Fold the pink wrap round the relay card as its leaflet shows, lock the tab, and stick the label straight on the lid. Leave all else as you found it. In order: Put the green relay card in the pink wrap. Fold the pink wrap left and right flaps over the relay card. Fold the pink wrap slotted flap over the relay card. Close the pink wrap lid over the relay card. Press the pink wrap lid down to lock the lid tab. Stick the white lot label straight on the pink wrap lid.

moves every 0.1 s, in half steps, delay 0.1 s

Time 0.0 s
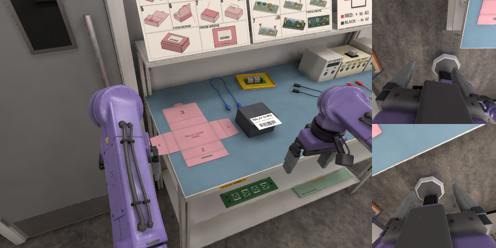C543 R583628341500600500599500517094e619598270 L470618325500600500599500517095e492600253

hold
B504500497
B514500488
B528499476
R502504507 B542499464
L503504508 B554498456
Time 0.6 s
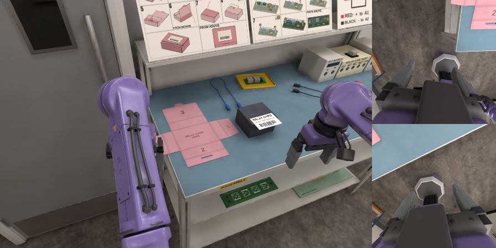C543 R587627346500600500599500512094e619598273 L474617335500600501599500512095e493600260

L503502506 B562497450
R501500501 B567497445
B567497446
R503500500 B564497448
B557497452
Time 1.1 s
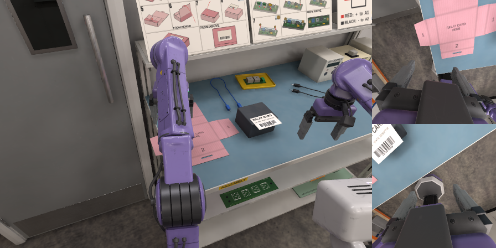C543 R606628373500600500600500495094e625598293 L493618382500600500600500495095e498600302

B547498461
B534499473
B519499486
R494496494 L496496493 B507500498
L496496493 B500500509
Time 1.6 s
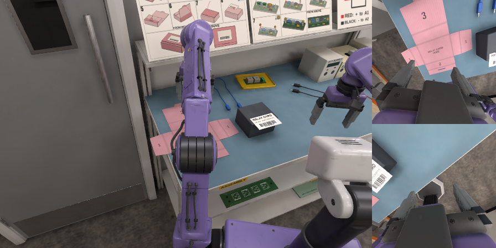C543 R620628386500600500599500484094e631598306 L509618407500600500599500484095e506600331

B499500520
B499500532
L497502503 B500500544
R497500503 B500500554
L496500496 B500500562
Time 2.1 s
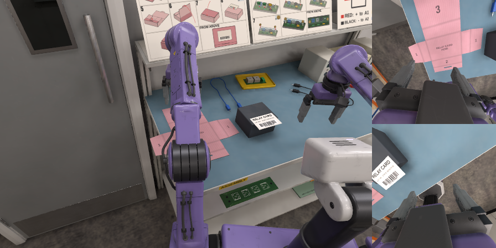C543 R609628390500600500600500494094e629598311 L496618400500600500600500494095e502600326

R497500500 B500500569
R499500499 B500500576
B500500581
B500500585
L499498499 B500500587
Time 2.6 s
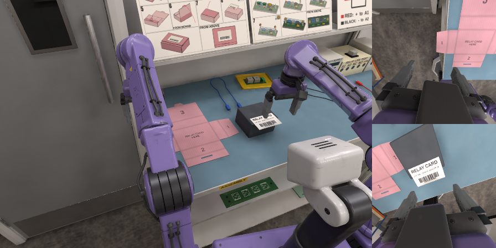C543 R578628398500600500598500520094e618598326 L466618378500600500598500519095e492600309

B500500588
B500500586
B500500583
R500500500 B500500579
B500500574
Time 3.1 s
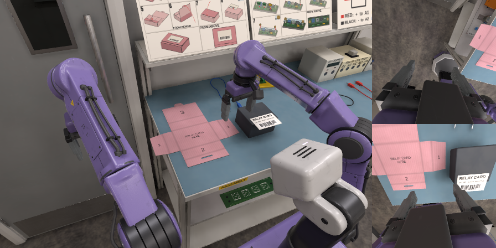C543 R542628397500600500588500547094e601598340 L441618345500600500588500547095e485600286

B500500566
L501500501 B500500558
B500500548
R503500500 B500500538
B500500526
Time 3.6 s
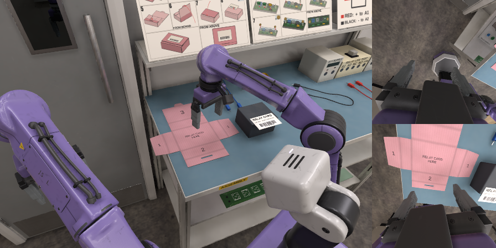C543 R518628390500600500576500565094e586598346 L429618318500600500576500564095e485600269

R504500501 L501500501 B500500515
L502500504
R503500503
hold
hold
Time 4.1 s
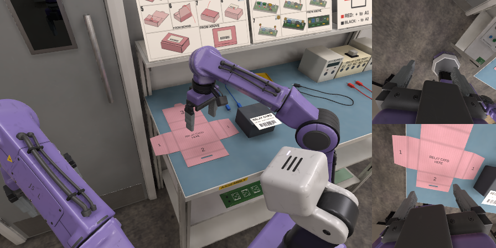C543 R514628388500600500574500568094e583598347 L428618313500600500574500567095e486600265

hold
hold
Le488500486
Le474502472
Le461506463
Le457510464
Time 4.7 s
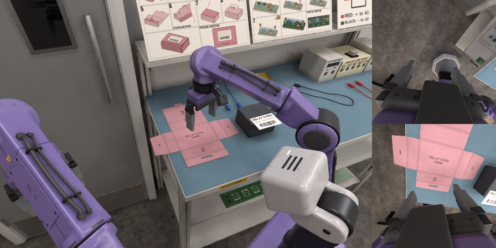C543 R514628388500600500574500567094e583598347 L428618314500600500574500567095e484600263

Le455512466
Le454514470
Le455518474
Le456520480
R506500506501500501479 L506502506500502500460e459520483
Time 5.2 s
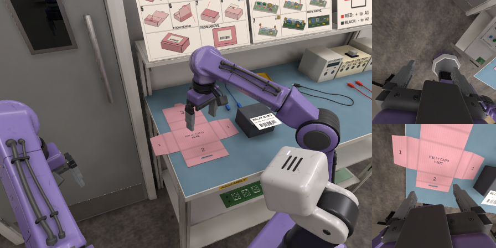C543 R514628388500600500574500567094e583598347 L428618314500600500574500567095e474603256

R531504535507506504500e534496513 L533510529504508501460e468516481
R561510569516512507500e579502547 L564520555509514503460e481510482
R583514595521516509500e611516578 L590524577513520504460e487508488
R591514605523516511500e618530590 L599526585513522504500e489506497
R589514607523516511500e610542585 L597528584513522504500e492506506
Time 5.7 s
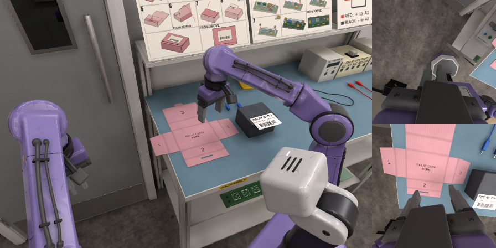C543 R524630400496600509578497562073e594599354 L439621323498600505579499561015e468606252

R586514604523516511500e601550574 L591530581513522504500e498502514
R586514604523516511500e592556565 L594530581513522504500e502500521
R588514605523516511500e585560559 L597530584513522504500e506500528
R586514607524518509500e575564552 L597532584513522504500e508500532
R585516605524516509500e571570550 L593532582513522504500e511500538
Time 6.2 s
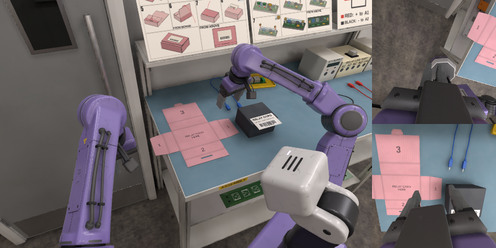C543 R543633423490596526586495551073e616610370 L460627341496599514588497547015e468607256

R585516605524516509500e562580553 L593534582513522504500e514500541
R585516605524516509500e555592555 L596534582513522504500e517500546
R585518608523518511500e545596554 L597536584513522504500e520502549
R584518609523518511500e535596547 L596536582514522502500e523504552
R582518611524518509500e529590539 L593536582514522502500e524506553
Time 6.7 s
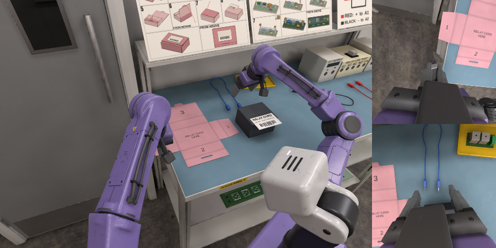C543 R562637447487589544592494539073e630628382 L480635359495597524595497531015e471607265

R582518611524518509500e525580529 L591538581513522504500e527508556
R582520611524518509500e522564518 L591540581513522504500e531510560
R579522611524518509500 L593542580514522505500e534512560
R574524614524516509500 L593546580514522505500e541512558
R567526616524516509500 L590550577514522505500e543514557
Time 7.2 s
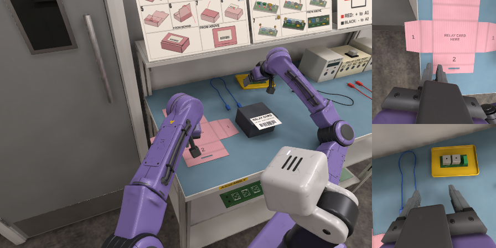C543 R580641471487578561597496525073e635644388 L501643377497594534599498515015e478608278

R558532619524516509500 L583564573513522504500
R547536613524516509500 L571570565513520504500
R500498500500500500500 L490494493499498499500e497498494
R503502506 Le487490476
hold
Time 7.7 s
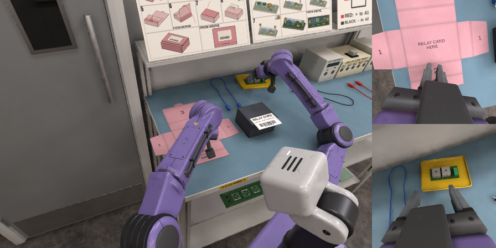C543 R586643482488573567598498520073e636647389 L512651387498592539600500505015e485611289

L494498494497498500500
hold
R499500499
hold
hold
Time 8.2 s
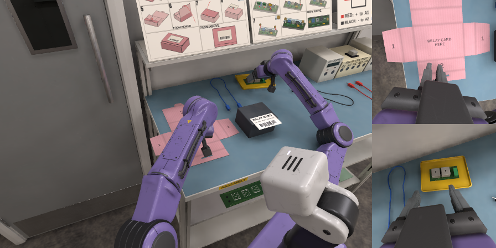C543 R586644482488574567598498520073e636647389 L509648384498593538600499507015e483610285

Re504498498 Le494492500
R500500500e507494498 Le494486500
Re510492498 L500502500e493480499
Re510492498 Le493478499
Re510490498 Le493476499
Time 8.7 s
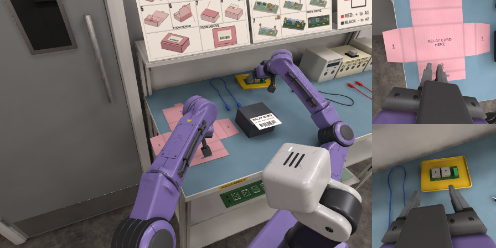C543 R586644482488574567598498520073e637646389 L509648384498593538600500507015e482608285

Re511486497 Le492472500
R500502500e513484495 Le492468500
Re514482497 Le492464500
Re514480497 Le490462502
Re514480494 Le490460502
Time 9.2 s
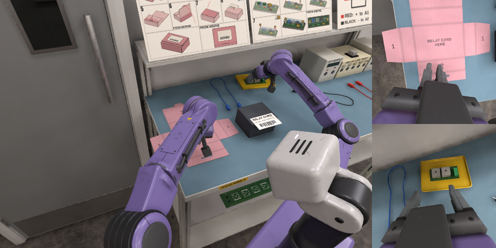C543 R586644482488574567598498520073e639643388 L509648384498593538600500507015e480602285

R499500499e514476494 Le492458503
Re514476494 Le492458503
Re514474494 Le493458504
Re513474493 Le492458506
Re513472493 Le493456507
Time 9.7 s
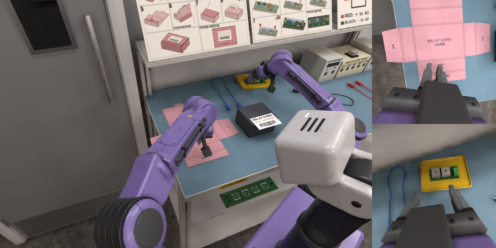C543 R586644482488574567598498520073e642638387 L509648384498593538600500507015e479593286

Re513470493 Le493456507
Re511470494 Le496456507
Re510470493 Le497458509
Re510470493 Le497458509
Re510468493 Le496458510
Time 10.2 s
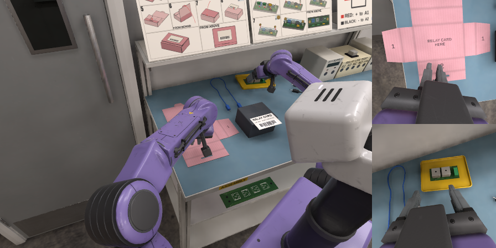C543 R586644482488574567598498520073e645631386 L509648384498593538600500507015e478583288

Re510466493 Le497458511
Re510464493 Le497458511
Re508464494 Le499458513
Re507464493 Le499460513
Re507464493 Le500460514
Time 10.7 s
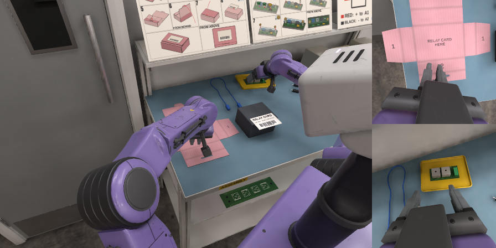C543 R586644482488574567598498520073e646624385 L509648384498593538600500507015e477574290

R499498499e506462494 Le500460514
Re506460494 L500498500e500462514
Re504464496 Le502466513
Re504470496 Le502472510
Re503476497 Le503476508
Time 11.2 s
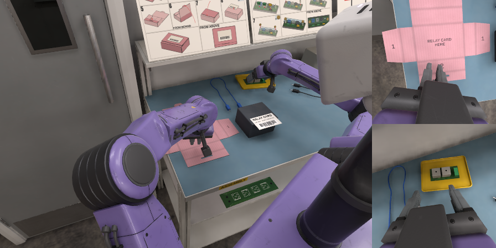C543 R586644482488574566598498520073e648615384 L509648384498593538600499507015e477565293

Re503480497 Le502480507
R500498500
Re501486499 Le502488504
hold
hold
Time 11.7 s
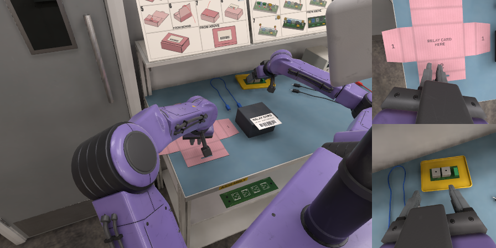C543 R586644482488574566598498520073e648611383 L509648384498593538600499507015e478562295

hold
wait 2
R493498502 L494498500 B499500499
R489498506 L492498503 B496500497
R482498510 L485498507 B493500494
R478498515500498500500 L483498512500498500500 B491500491
